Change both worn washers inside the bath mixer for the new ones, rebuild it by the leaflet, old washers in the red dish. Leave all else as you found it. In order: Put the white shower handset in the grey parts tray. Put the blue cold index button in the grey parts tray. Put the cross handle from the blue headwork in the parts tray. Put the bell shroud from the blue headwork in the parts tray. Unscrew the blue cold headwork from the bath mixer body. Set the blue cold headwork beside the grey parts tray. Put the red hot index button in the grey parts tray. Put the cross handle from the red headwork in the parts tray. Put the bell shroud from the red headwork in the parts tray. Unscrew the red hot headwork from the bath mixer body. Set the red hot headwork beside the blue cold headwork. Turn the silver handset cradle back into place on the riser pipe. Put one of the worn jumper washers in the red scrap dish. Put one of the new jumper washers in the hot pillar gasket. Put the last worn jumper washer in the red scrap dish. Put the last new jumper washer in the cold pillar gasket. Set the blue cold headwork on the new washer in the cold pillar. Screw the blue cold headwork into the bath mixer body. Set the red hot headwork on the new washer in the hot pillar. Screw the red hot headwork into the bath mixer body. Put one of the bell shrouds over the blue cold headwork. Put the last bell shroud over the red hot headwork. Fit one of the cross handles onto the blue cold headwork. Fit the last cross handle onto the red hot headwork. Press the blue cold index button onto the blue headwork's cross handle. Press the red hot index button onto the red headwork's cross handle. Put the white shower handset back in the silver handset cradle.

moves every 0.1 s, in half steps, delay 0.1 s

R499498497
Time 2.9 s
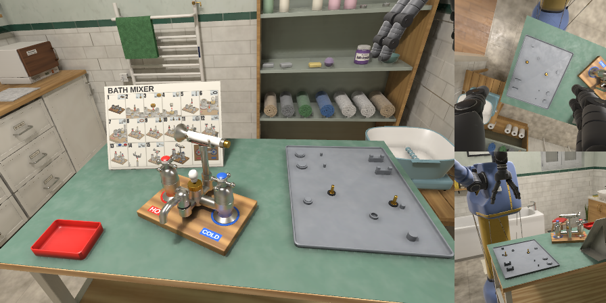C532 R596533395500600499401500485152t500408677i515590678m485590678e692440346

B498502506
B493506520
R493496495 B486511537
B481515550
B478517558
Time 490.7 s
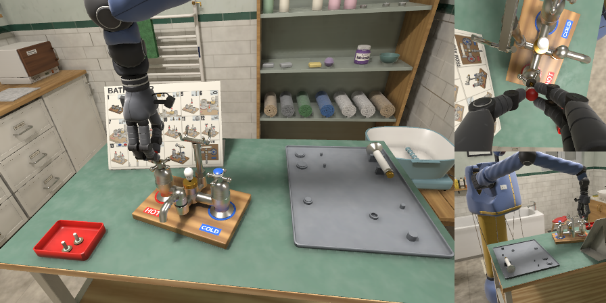C532 R440592400500600500481500402014t500481676i515517678m485517678e543470374

R509500497
R511500495
R509500497
R509502497
R505504496
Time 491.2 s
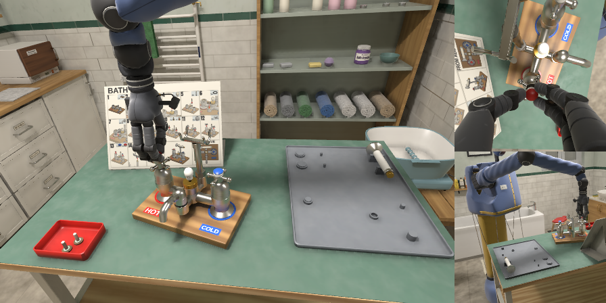C532 R443593400500600500481500402014t500481676i515517678m485517678e545470375

R499504497
R499502497
R499502497
R499502497500498500500
R499502497
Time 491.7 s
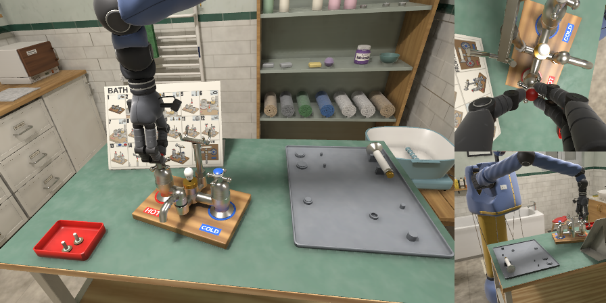C532 R444594400500600500482500402014t500481676i515517678m485517678e546471376

R499502497
R499504497
R499504497i500490496m500495498
R499504497t500510497i500489496m500494498
R499504497t500511496i500488496m500493498
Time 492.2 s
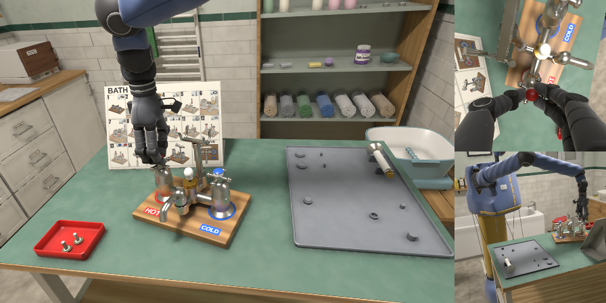C532 R443595400500600500482500402013t500481676i515517678m485517677e546472376

R499504497t500510496i500489496m500494498
Rt500511496i500488496m500493498
Rt500512495i500488495m500492497
hold
hold
R499498497
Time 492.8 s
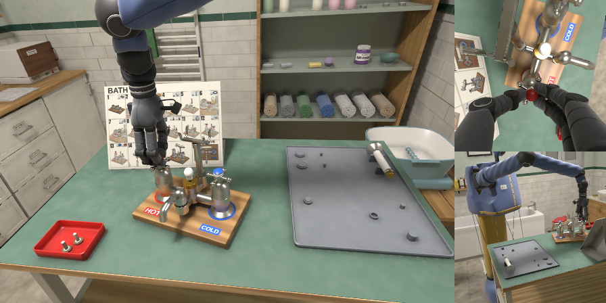C532 R443596400500600500482500402013t500481676i515516677m485517677e546473376

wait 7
Rt500509497i500492497m500495498
Rt500502499i500498499m500498499
R499500497t500499500i500501500m500501500
Rt500498500i500502500m500502500
Rt500497500i500503500m500504500
Rt500496500i500505500m500505500
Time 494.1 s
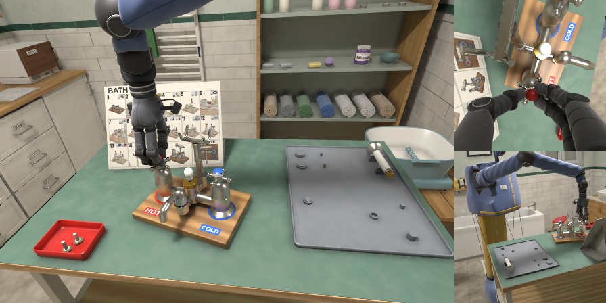C532 R443596400500600500482500402016t500479676i515517677m485518677e546473376

Rt500495500i500508501m500508501
Ri500509501m500508501
R501500496i500510502m500508501
Rm500507502
R499494497i500500501
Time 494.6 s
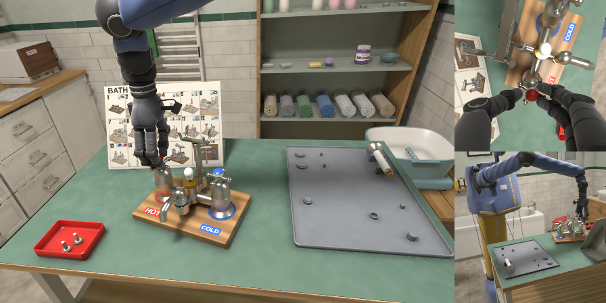C532 R444596400500600500482500402029t500474676i515526677m485524677e546473376

R498472496t500499500m500506502
R501444496i500497500
R511416498500502500500m500499500
R527404499500506500500m500496500
R551408506500512500500e547450499
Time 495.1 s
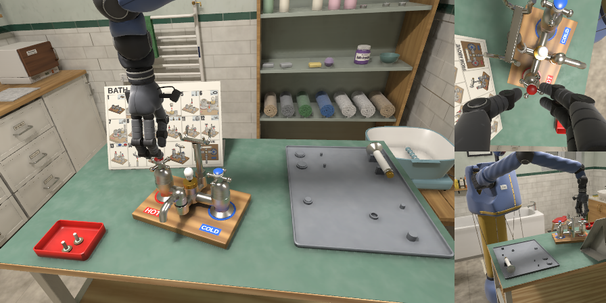C532 R444586400500600500482500402033t500473676i515526678m485530679e549467375

R571422510498518499500e564456503
R589440513498522499500e575450501
R599456512498526499500e583450499
R605468514498528499500e592470508
R608480516498528499500e596492515
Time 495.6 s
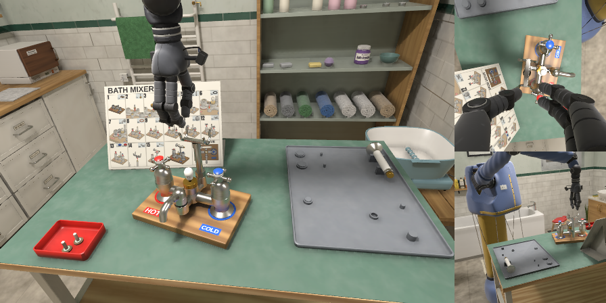C532 R465567403499600500465500406031t500473676i515526678m485526679e569451375

R608490516498528499500e596502515
R609496515498528499500
R609502515499530497500
R609504515499532497500
R606510512498532499500e594516504
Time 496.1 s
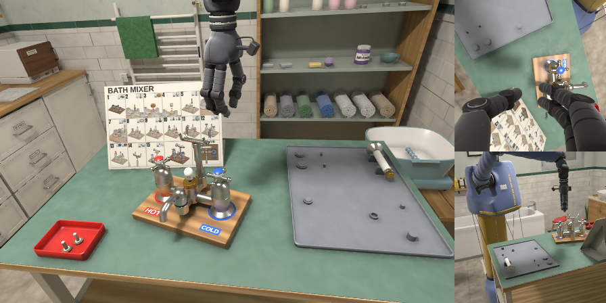C532 R495565408500600500441500419031t500473676i515526678m485526679e598451378

R606512515500532500500e593516499
R606516515501532498500e592522498
R607520513498534499500e592528498
R606522515498534499500e589528494
R606522515498532499500
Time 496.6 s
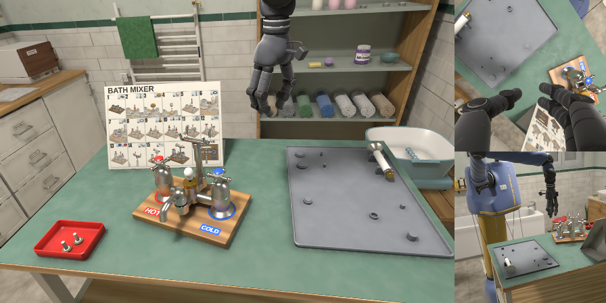C532 R525569413499600500419500442031t500473676i515526678m485526679e626455377

R605526514501532498500
R605528514501532498500e582534486
R603530513498532499500e580532482
R602530514500532500500e580536480
R602534514501530498500e578540479
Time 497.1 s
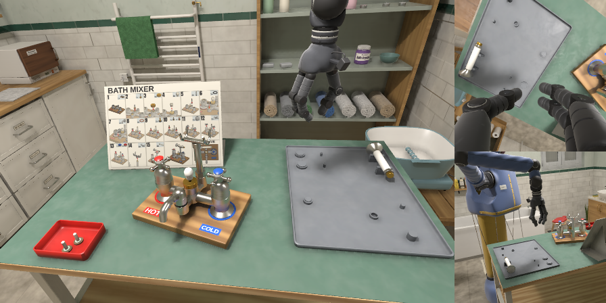C532 R554577418499600500405499469031t500473676i515526678m485526679e651464373

R602536514501528498500e574540478
R600540513499528497500e569540477
R599542512501526498500e569542475
R597544511500524500500e565544472
R596548513500524500500e560544473
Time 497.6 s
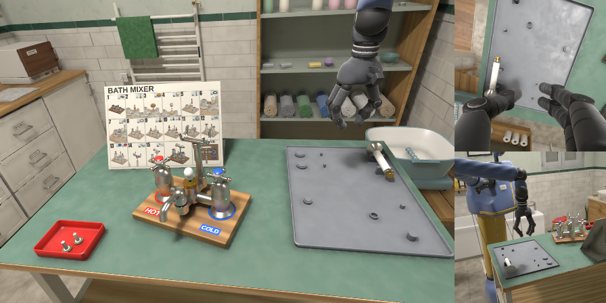C532 R582588422500600500400500496031t500473676i515526678m485526679e671474366

R593552513501522498500e556550475
R591556512501518498500e553556476
R581562510501510498500
R568560508
R544548504
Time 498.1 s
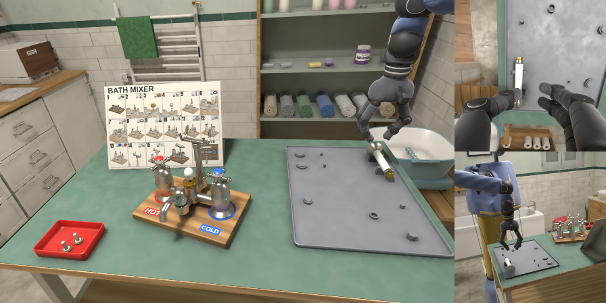C532 R607604426500600499401500514031t500473676i515526678m485526679e687487358

R523536502
R507522500
R502512497
hold
R499498497
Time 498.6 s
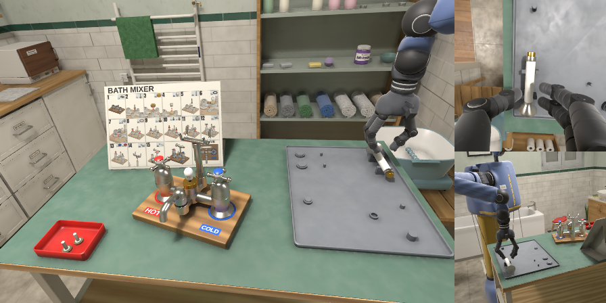C532 R614614427500600500401500514031t500473676i515526678m485526679e689492357

hold
hold
R499512497t500495501i500505500m500505500
R501530496500502500500e497506505
R501538496t500496500m500504499e494516508
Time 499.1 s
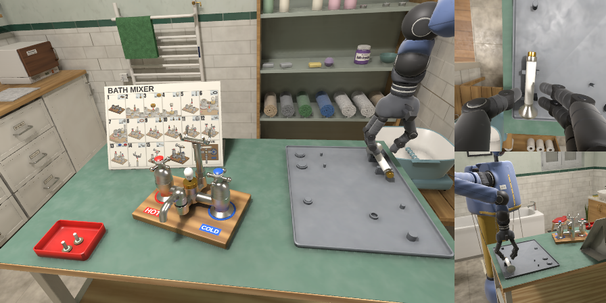C532 R614616427500600500401500514035t500471677i515528678m485528679e689492357

R499536497e497528508
R501530496e503528502
R499518497e504526501
R499510497
R499508497
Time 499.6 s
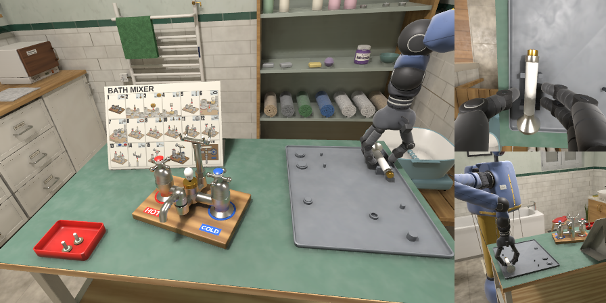C532 R614625427500600500401500514040t500468676i515531678m485531678e689497359

hold
hold
hold
Rt500508500i500491500m500492500
R498496496t500512500i500487500m500489500
Rt500512500i500487499m500489500
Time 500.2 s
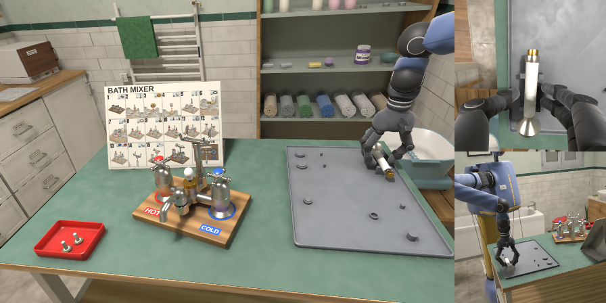C532 R614626427500600500401500514037t500470676i515529678m485529678e689498359

Rt500505500i500494499m500490500
Rt500499500i500499500m500495500
Rt500507497i500494498m500496498
Rt500515494i500489496m500492496
Rt500521491i500484494m500487494
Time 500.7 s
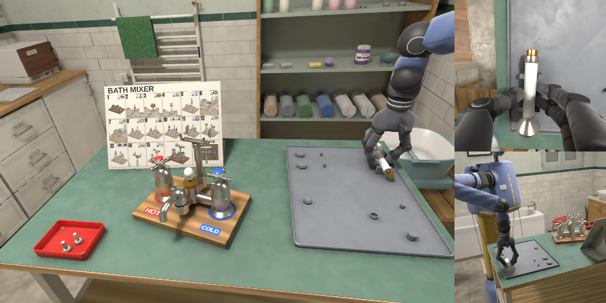C532 R614626427500600500401500514020t500477677i515520678m485519678e689498359

R499488497
R498472496
R488448496t500518493
R470424494500496500500
R449416489500490500500e480466511
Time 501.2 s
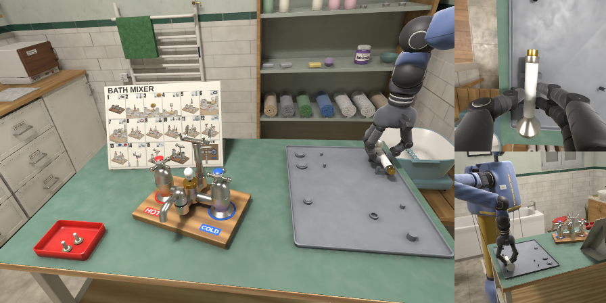C532 R614621427500600500401500515017t500480676i515519678m485519678e690497358

R430420486501484498500e466460521
R415428485500478500500e453462529
R408436485500476500500
R405440483500474500500
R405444483500470500500
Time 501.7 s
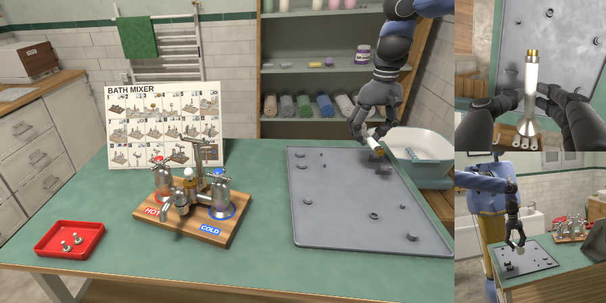C532 R595601424500600500400500498017t500480676i515519678m485520678e681487363

R403448482498468499500e433462534
R400452480498468499500e427454532
R399454481500468500500e421440526
R399456481500468500500e421442523
R399456481500466500500e424458523
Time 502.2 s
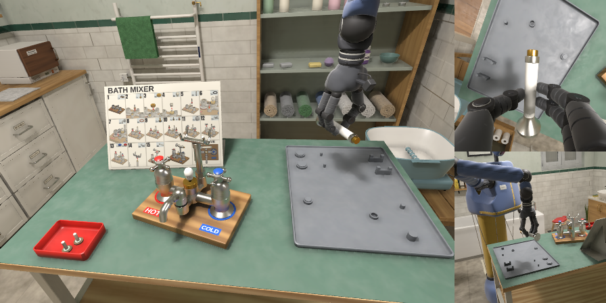C532 R568589419501600500405501469017t500480676i515519678m485520678e662474372

R399460481500466500500e424470523
R399462481499466502500e423472520
R397462480499466502500e420472518
R396464482502466501500e415476517
R394466480502468501500e412478515
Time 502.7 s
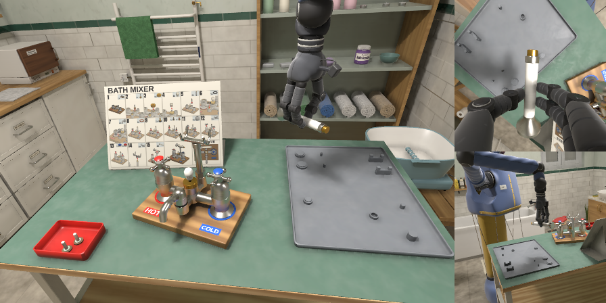C532 R540579415500600500420500441017t500480676i515519678m485520678e639463377

R395468479500468500500e412480512
R395470479500468500500e411482509
R395472479502470501500e411484506
R394474480502472501500e410486504
R394476480500474500500e405488500
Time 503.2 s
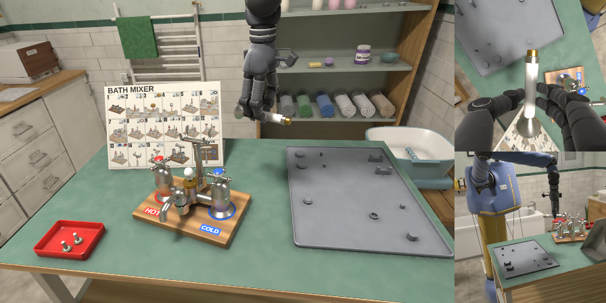C532 R512572410501600500441500419017t500480676i515519678m485520678e613456380

R394480480500476500500e405490497
R393484479501480503500e406496496
R394488481502486501500e404502495
R406496481502492501500e411508495
R424504484e429512497
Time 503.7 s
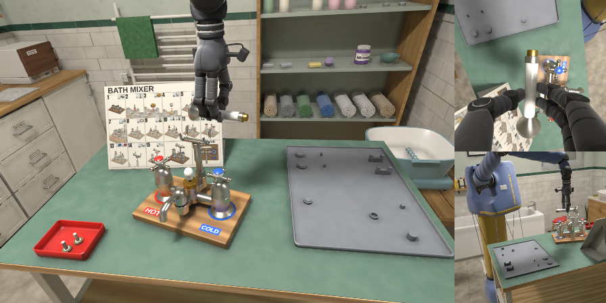C532 R483568405501600500459500409017t500480676i515519678m485520678e586453379

R446508490e451516500
R467510492e469516503
R485510494
R492508494
R495504497
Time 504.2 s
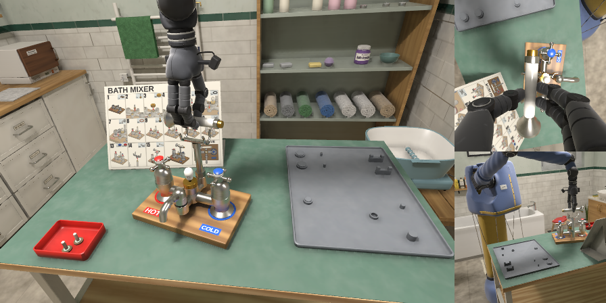C532 R470571403500600500460500408017t500480676i515519678m485520678e574455378

R497502498
hold
hold
hold
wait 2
R498498496
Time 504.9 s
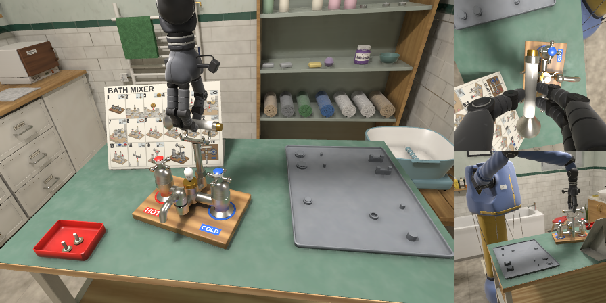C532 R469572403500600500460500408017t500480676i515519678m485520678e573456378

R501502496
R501506496
R499506497500502500500m500486494
R499506497
R498508496
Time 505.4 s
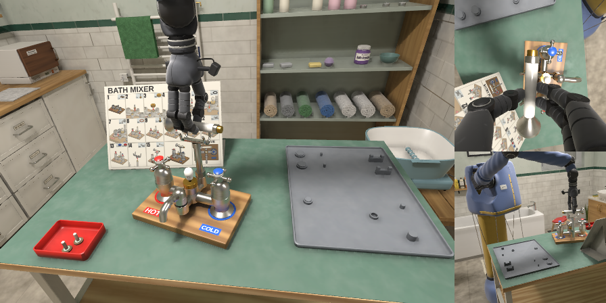C532 R469574403500600500459500409017t500480676i515519678m485519678e573457379

R498508496
R499508497
R499506497
R499506497
R499506497
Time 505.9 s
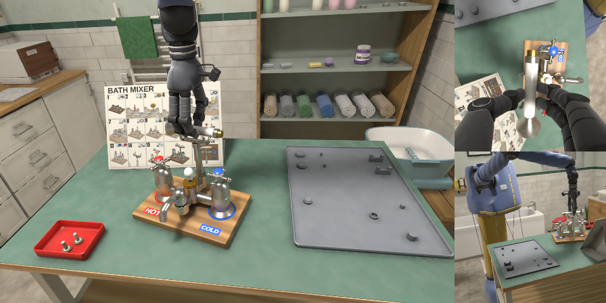C532 R469577403500600500459500409017t500480676i515519678m485519678e573459380

R499508497
R498508496
R498506496
R499506497
R499506497
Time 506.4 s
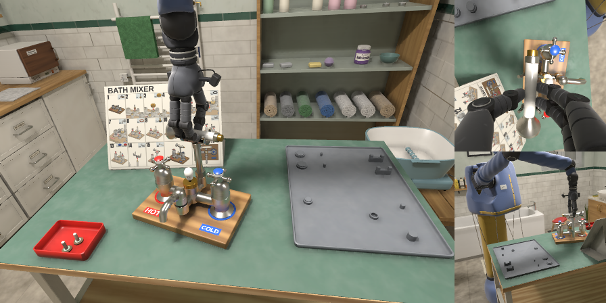C532 R469580403500600500459500409017t500480676i515519678m485519678e573461380

R499506497
R499504497
R499502497
R499496497
hold
hold
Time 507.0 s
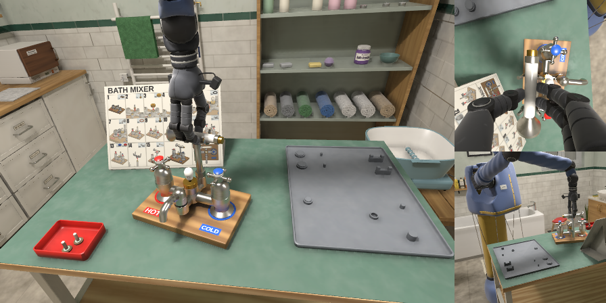C532 R469582403500600500459500409017t500480676i515519678m485520677e573462381

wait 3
R498498496t500512495i500489496m500490496
Rt500504499i500497499m500497499
Rt500499500i500501500m500501500
Rt500498500i500502500m500502500
Rt500497500i500503500m500503500
Rt500496500i500505500m500504500
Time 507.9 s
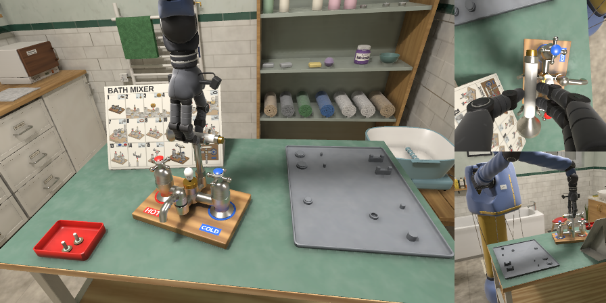C532 R469582403500600500459500409021t500478676i515521678m485521678e572462381

Rt500486500i500514500m500513500
Rt500483500i500518500m500517500
Rt500486500
hold
hold
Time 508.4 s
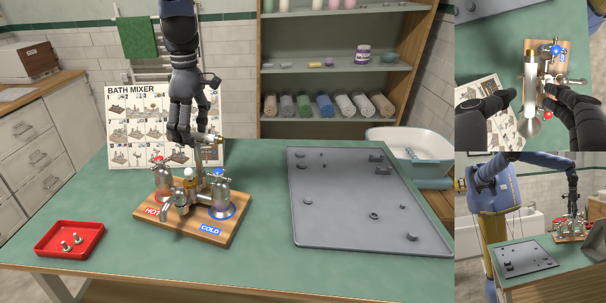C532 R469582403500600500459500409055t500461676i515538678m485537678e572462381

hold
R499492497
R499472497
R499450497
R499438494
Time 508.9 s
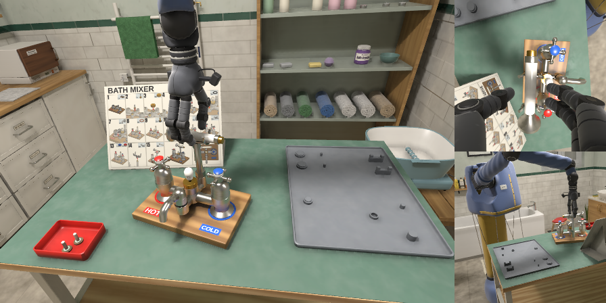C532 R469578403500600500459500409060t500458676i515540678m485540678e573461380

R500432493e500460483
R510422485e504432469
R519414472e518428466
R532416457e537444475
R543428445e550458484
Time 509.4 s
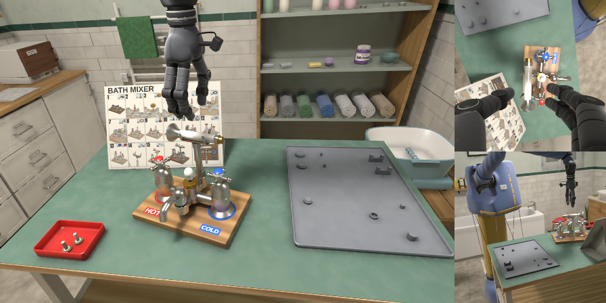C532 R472558399500600501459500409060t500458676i515541678m485540678e577446374

R552438439e554446474
R554452433e554440467
R552470432e554462479
R546488440e548488494
R530506460e531504504
